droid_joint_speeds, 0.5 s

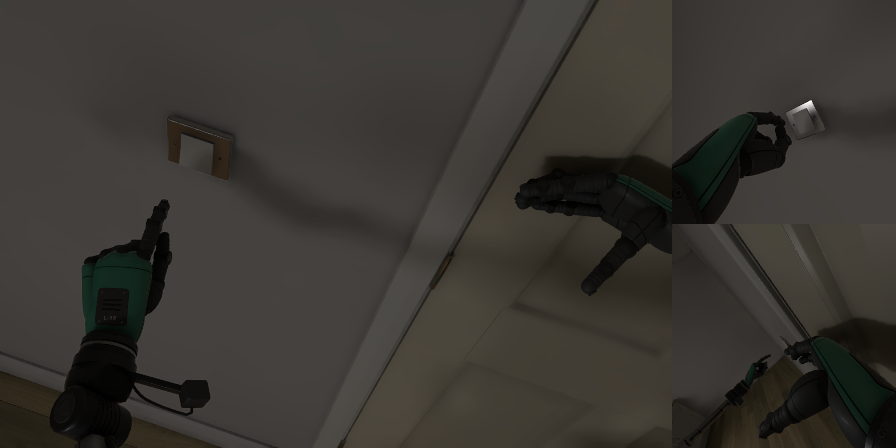R joints 48 28 -27 118 -106 59 -108, 431 51 1316, -24 93 -27, 97 25 3, 96, tips 15 -12 123, 21 106 124, 4 106 125, -13 107 122, -28 104 102. L joints -2 77 -8 89 27 18 60, 568 453 1111, 74 -32 -59, -62 0 -78, 0, tips 33 -78 95, 28 -110 122, 5 -40 64, -10 -38 59, -22 -37 55. Torso joints 363. Camera 85 465 1915, 52 -25 -82, -19 -97 17

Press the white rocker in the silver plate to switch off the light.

done
